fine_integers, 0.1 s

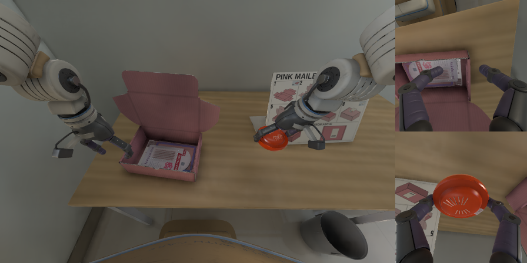R 378 -240 159, 25 5 -97, -17 99 0, 85, tips 0 -53 146, 0 48 147. L 319 250 150, 0 0 -100, 18 98 0, 63, tips 0 40 140, 0 -40 141. Base. Head 0 49. Camera 104 0 503, 65 0 -76, 0 -100 0
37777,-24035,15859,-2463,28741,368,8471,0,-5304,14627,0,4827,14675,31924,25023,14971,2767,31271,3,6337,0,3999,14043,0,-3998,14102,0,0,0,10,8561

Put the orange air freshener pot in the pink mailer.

37850,-24041,15853,-2464,28750,349,6975,0,-3753,14633,0,2543,14474,31998,25018,14948,2768,31273,7,6311,0,4000,14045,0,-3996,14123,-19,575,0,24,8559
